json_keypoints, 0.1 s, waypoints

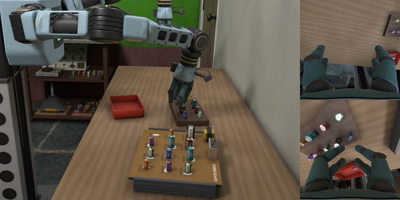R 550 -220 84, -19 10 -98, -48 -88 0, 22, tips 19 -19 131, 19 19 131, -19 19 131, -19 -19 131. L 543 178 232, 0 0 -100, 0 -100 0, 112, tips 19 66 131, 19 -66 131, -19 -66 131, -19 66 131. Base. Camera 359 -1288 480, 8 93 -35, 100 -8 2
{"right": {"points": [572.8, -232.8, 201.4, 560.5, -201.8, 84.2, 540.0, -238.9, 84.2], "thumb": [18.5, -19.5, 130.8], "index": [18.6, 19.2, 131.0], "middle": [-18.6, 19.1, 130.7], "ring": [-18.6, -19.1, 130.7]}, "left": {"points": [543.2, 177.9, 352.1, 543.1, 112.2, 232.0, 543.0, 243.9, 232.1], "thumb": [18.6, 66.1, 131.0], "index": [18.6, -66.1, 131.0], "middle": [-18.6, -66.1, 131.0], "ring": [-18.6, 66.1, 131.0]}, "base": [0.0, 0.0, 0.000]}

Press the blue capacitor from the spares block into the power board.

{"right": {"points": [579.8, -235.6, 195.1, 569.3, -208.3, 76.9, 551.2, -245.8, 77.1], "thumb": [18.5, -18.7, 131.1], "index": [18.6, 19.1, 131.4], "middle": [-18.6, 18.3, 130.7], "ring": [-18.6, -18.3, 130.7]}, "left": {"points": [542.7, 177.1, 352.2, 542.6, 111.3, 232.2, 542.5, 243.0, 232.2]}, "base": [0.0, -0.6, 0.000]}
